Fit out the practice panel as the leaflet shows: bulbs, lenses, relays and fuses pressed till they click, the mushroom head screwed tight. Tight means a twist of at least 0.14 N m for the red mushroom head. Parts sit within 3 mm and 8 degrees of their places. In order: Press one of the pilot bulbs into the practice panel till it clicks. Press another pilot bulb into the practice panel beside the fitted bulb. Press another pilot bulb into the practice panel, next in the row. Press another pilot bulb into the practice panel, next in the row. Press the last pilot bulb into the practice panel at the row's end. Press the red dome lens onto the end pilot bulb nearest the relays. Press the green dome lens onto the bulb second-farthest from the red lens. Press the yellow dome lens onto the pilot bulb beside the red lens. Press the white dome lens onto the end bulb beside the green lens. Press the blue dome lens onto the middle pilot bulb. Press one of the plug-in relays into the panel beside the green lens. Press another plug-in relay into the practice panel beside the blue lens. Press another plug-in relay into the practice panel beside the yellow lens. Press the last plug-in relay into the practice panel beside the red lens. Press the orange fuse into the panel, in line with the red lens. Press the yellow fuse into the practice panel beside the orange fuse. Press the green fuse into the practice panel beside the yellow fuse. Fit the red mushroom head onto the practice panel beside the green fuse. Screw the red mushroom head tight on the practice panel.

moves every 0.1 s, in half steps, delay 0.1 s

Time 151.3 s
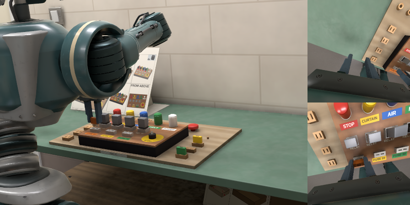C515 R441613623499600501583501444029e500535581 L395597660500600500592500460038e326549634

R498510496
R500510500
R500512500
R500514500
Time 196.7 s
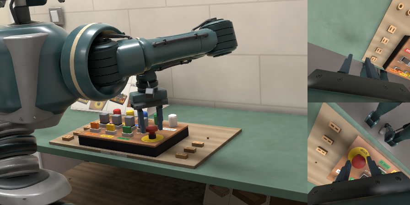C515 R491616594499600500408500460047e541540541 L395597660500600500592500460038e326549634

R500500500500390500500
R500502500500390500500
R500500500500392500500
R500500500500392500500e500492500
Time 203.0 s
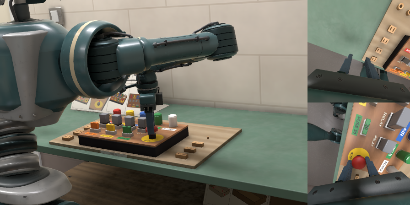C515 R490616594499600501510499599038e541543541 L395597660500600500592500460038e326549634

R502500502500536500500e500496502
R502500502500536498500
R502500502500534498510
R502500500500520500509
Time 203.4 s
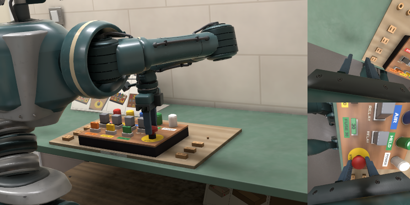C515 R490616594500600501537500593038e541543541 L395597660500600500592500460038e326549634

R500500500500496500500
R498500500500456500500
R500500500500418500500
R500500500500400500500
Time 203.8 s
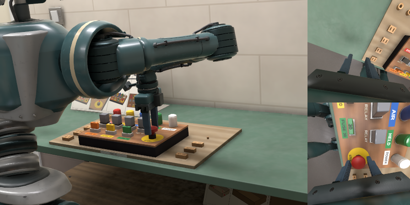C515 R491616594500600501533499594047e541543541 L395597660500600500592500460038e326549634

R500500500500398500500e498490502
R500500500500396500500
R500500500498396500500
R500498500498398500500
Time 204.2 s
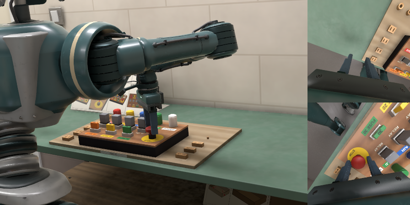C515 R491616594500600501460499591047e541542541 L395597660500600500592500460038e326550634

R500500500500398500500
R500500500500398502500e500488500
R500500500500400502500
R500500500500398500500
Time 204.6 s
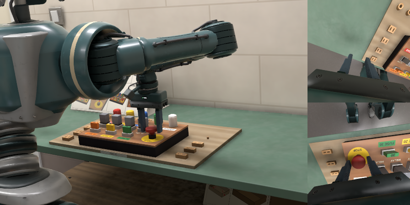C515 R491616594499600500408499539047e541541541 L395597660500600500592500460038e326550634

R500502498500398500500
R500500500500398500500
R500500500500398500500
R500500500500398500500e500492500
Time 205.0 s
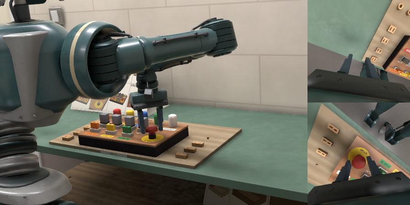C515 R491616594500600500406500465047e541540542 L395597660500600500592500460038e326550634

R500500500500396500500
R500498500500396500500
R500500500500404502487
R500502500500440502500
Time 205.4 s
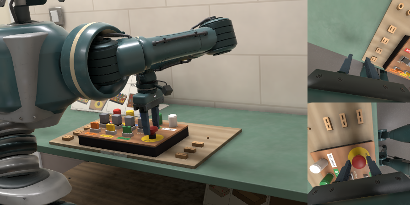C515 R490616594500600501457501410047e540539542 L395597660500600500592500460038e326550634

R500502500500476500500
hold
hold
R500502502500538500495e496496506
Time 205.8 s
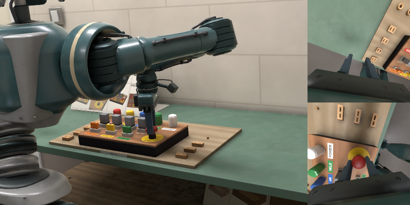C515 R490616594499600500484500401038e540539542 L395597660500600500592500460038e326550634

R500502502500576500500
R500502502500590500500
R500502502500588500500
R500502502500568500500
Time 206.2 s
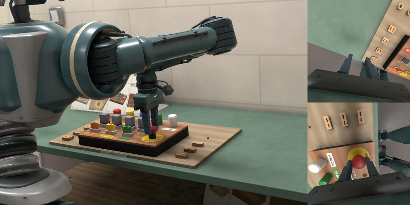C515 R490616594499600500444500417038e540539542 L395597660500600500592500460038e326550634

R500502502500546500500
R500502502500534500500
R500502502500532500500
R500502502500532500500e498494504
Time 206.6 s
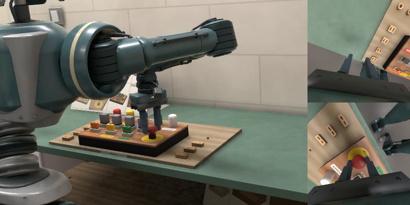C515 R491616594499600500416500445038e541540541 L395597660500600500592500460038e326550634

R500502502500536500500
R500502502500556500500
R500502502500578500500
R500502500500590500500
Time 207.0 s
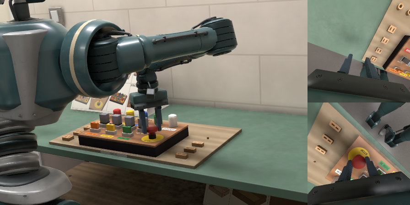C515 R491616594499600500404499473038e541540542 L395597660500600500592500460038e326549634

R500502500500590500500
R500502502500578498500e500500502 Le498500500
R500500502500562498500
R500500502500554500500
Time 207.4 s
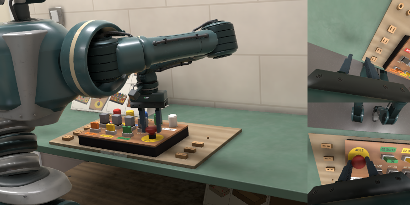C515 R491616594499600500406499534038e541541541 L395597660500600500592500460038e326549634

R500500500500552500500
R500500500500552498500
R500500502500552498500
R500500502500552500500
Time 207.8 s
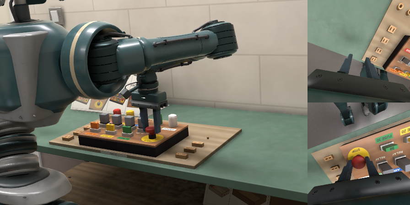C515 R491616594499600500426499568038e541542541 L395597660500600500592500460038e326549634

R500500502500550500500e500498500
R500500500500498500500
hold
hold
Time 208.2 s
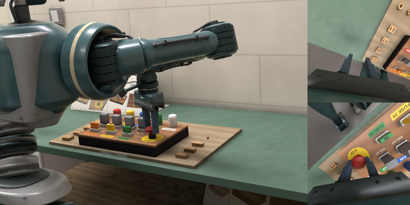C515 R491616594499600501445499583038e541542541 L395597660500600500592500460038e326549634

hold
hold
R500500500500512500500
R500500500500524500500
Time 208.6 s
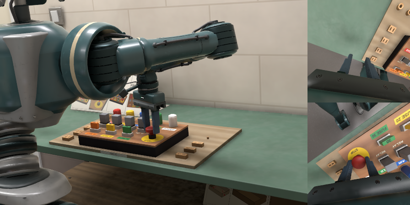C515 R491616594499600500441499581038e541542541 L395597660500600500592500460038e326549634

R500500500500530500500
R500500500500530500500
R500500500500520500500
hold
